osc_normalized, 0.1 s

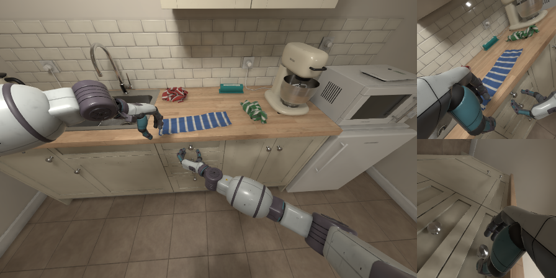R 740 53 797, 99 -2 -14, 2 100 1, 58, tips 21 19 153, 30 97 154, 5 97 154. L 671 192 1044, 8 -4 -100, -90 42 -9, 44, tips 22 -26 153, 30 -90 155, 6 -90 154. Base. Head -5 45. Camera 195 -7 1449, 70 -6 -71, -9 -100 0

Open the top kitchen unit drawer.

[0.046, 0.002, -0.005, 0.000, 0.000, 0.000, 0.03, 0.000, 0.000, 0.000, 0.000, 0.000, 0.000, 0.000, 0.000, 0.000, 0.000, 0.000, 0.000, 0.000, 0.000, 0.000, 0.26, 0.000, 0.000, 0.000, 0.000, 0.000, 0.000, 0.000, 0.000, 0.000, 0.000, 0.000, 0.000, 0.000, 0.000]
